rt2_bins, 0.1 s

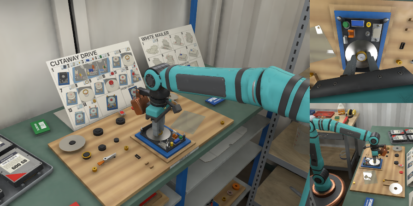R 620 -111 54, 0 0 -100, -8 100 0, 31. Base. Camera 170 556 647, 50 -71 -51, -81 -58 1

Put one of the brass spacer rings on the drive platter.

0 128 128 128 128 128 128 196 128 128 128
